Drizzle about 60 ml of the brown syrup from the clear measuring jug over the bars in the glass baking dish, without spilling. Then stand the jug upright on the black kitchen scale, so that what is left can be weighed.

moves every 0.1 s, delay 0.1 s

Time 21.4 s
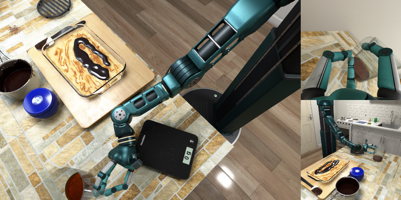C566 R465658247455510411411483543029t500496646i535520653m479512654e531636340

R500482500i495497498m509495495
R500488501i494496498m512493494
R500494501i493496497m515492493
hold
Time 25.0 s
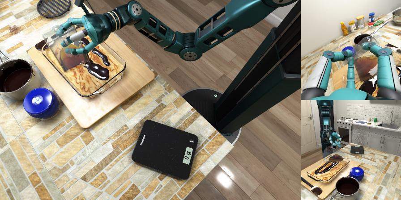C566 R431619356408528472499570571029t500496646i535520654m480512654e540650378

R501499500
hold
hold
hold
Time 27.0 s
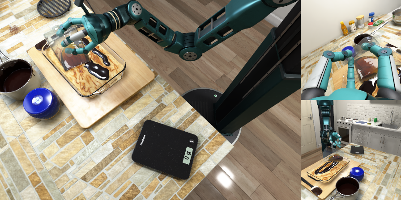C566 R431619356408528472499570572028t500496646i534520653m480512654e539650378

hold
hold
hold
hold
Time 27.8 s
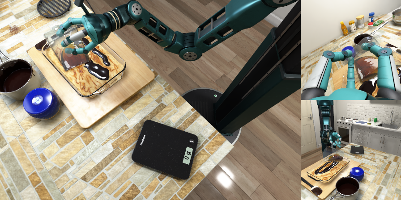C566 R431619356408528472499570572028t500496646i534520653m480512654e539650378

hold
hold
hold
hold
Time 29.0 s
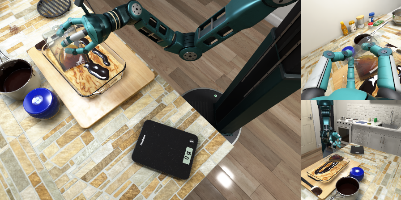C566 R431619356408528472499570572028t500496646i534520653m480512654e539650378

hold
hold
hold
hold
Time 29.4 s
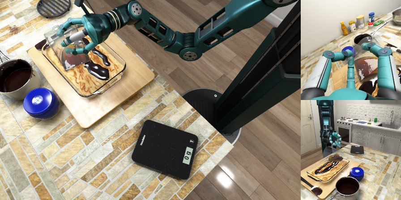C566 R431619356408528472499570572028t500496646i534520653m480512654e539650378

hold
hold
hold
hold
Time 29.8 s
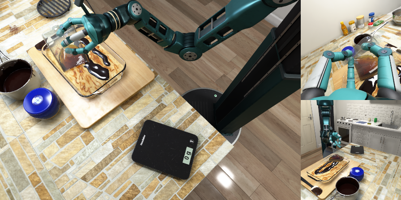C566 R431619356408528472499570572028t500496646i534520653m480512654e539650378

hold
hold
hold
hold
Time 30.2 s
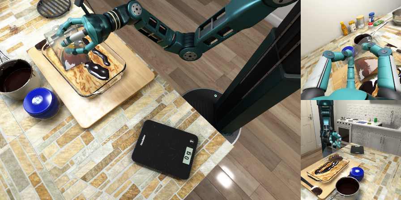C566 R431619356408528472499570572028t500496646i534520653m480512654e539650378

hold
hold
hold
hold
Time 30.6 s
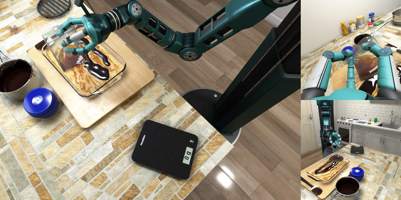C566 R431619356408528472499570572028t500496646i534520653m480512654e539650378

hold
hold
hold
hold
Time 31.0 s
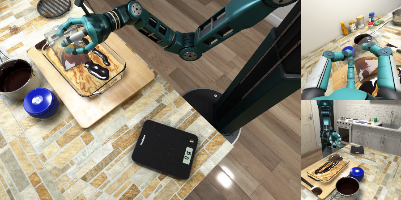C566 R431619356408528472499570572028t500496646i534520653m480512654e539650378

hold
hold
hold
hold
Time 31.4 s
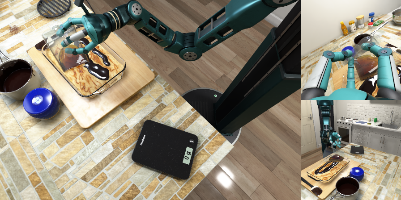C566 R431619356408528472499570572028t500496646i534520653m480512654e539650378

hold
hold
hold
hold
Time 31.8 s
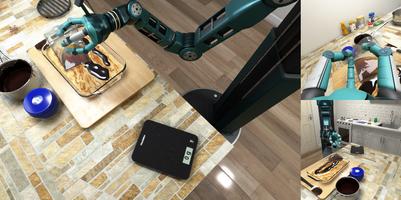C566 R431619356408528472499570572028t500496646i534520653m480512654e539650378

hold
hold
hold
hold
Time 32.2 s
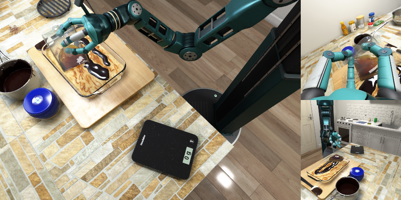C566 R431619356408528472499570572028t500496646i534520653m480512654e539650378

hold
hold
hold
hold
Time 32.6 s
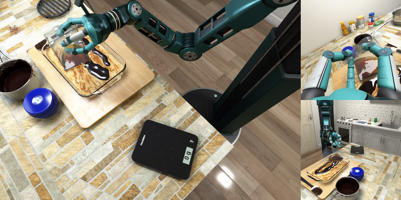C566 R431619356408528472499570572028t500496646i534520653m480512654e539650378

hold
hold
hold
hold
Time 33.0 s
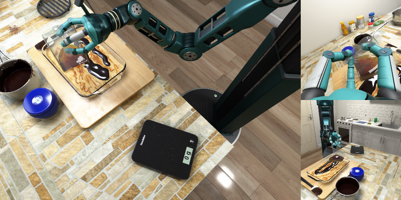C566 R431619356408528472499570572028t500496646i534520653m480512654e539650378

hold
hold
hold
hold
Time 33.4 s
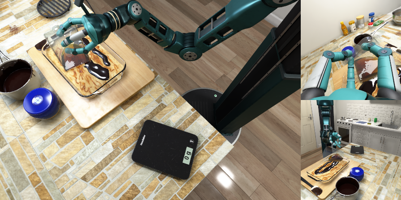C566 R431619356408528472499570572028t500496646i534520653m480512654e539650378

hold
hold
hold
hold
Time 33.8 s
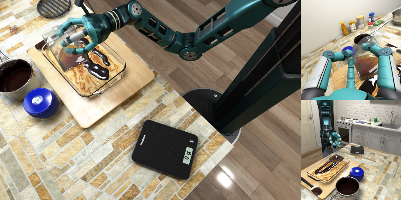C566 R431619356408528472499570572028t500496646i534520653m480512654e539650378

hold
hold
hold
hold
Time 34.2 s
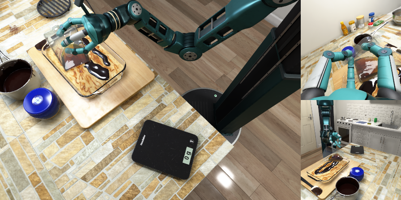C566 R431619356408528472499570572028t500496646i534520653m480512654e539650378

hold
hold
hold
hold
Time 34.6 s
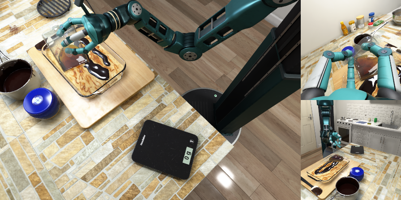C566 R431619356408528472499570572028t500496646i534520653m480512654e539650378

hold
hold
hold
hold
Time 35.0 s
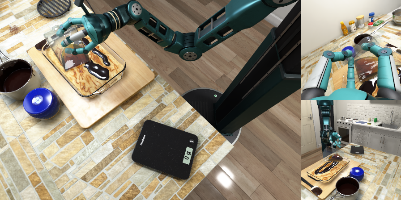C566 R431619356408528472499570572028t500496646i534520653m480512654e539650378

hold
hold
hold
hold
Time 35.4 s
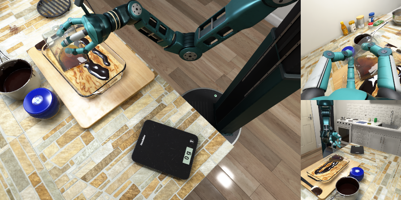C566 R431619356408528472499570572028t500496646i534520653m480512654e539650378

hold
hold
hold
hold
